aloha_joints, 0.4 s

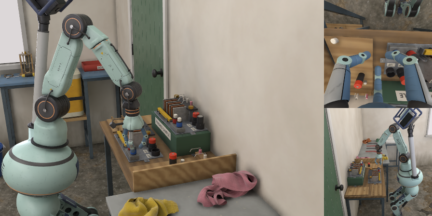R joints 32 7 130 8 34 -99, 280 -189 87, 0 -2 -100, 48 88 -2, 40, tips 0 -28 147, 24 14 147, -24 14 147. Torso joints 214. Base. Camera -87 -1645 782, 31 89 -33, 94 -33 -1
[0.558, 0.125, 2.264, 0.140, 0.593, -1.736, 0.28, 0.000, -0.028, 0.147, 0.024, 0.014, 0.147, -0.024, 0.014, 0.147, 0.214, 0.000, 0.000, 0.000]

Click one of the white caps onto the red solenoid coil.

[0.799, 0.287, 2.093, 0.196, 0.645, -1.747, 0.28, 0.000, -0.029, 0.147, 0.024, 0.014, 0.147, -0.024, 0.014, 0.147, 0.214, 0.000, 0.000, 0.000]
